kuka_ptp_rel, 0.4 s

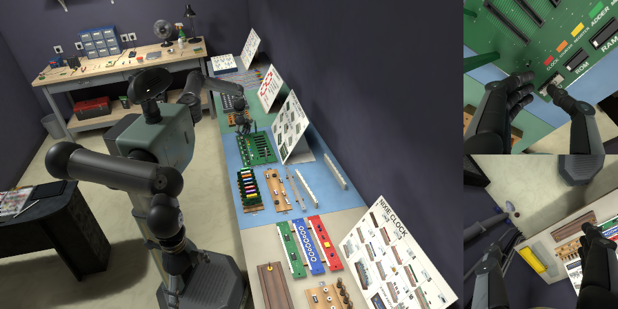R joints -7 139 2 93 -77 48 13, 428 -524 451, 0 0 -100, 0 100 0, 126, tips 0 -75 145, 23 74 147, 0 74 147, -23 74 147. L joints 85 115 -119 78 -57 8 120, 107 748 39, 0 0 -100, -42 -91 0, 20, tips 0 19 144, 23 -18 146, 0 -18 146, -23 -19 147. Torso joints 804. Base. Camera 789 -895 1188, -35 73 -59, 93 34 -13

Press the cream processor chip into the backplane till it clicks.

R: PTP_REL {A1 0.01, A2 0.29, A3 0.41, A4 0.26, A5 -0.12, A6 0.10, A7 0.41}
L: PTP_REL {A1 1.23, A2 -1.79, A3 -4.22, A4 -2.07, A5 2.86, A6 1.30, A7 0.46}
L: GRIP(22.5)
L: SET_thumb({thumb_x 0.0, thumb_y 2.3, thumb_z 0.4})
SET_base({forward 0.0, left 0.1, turn_left 0.04})
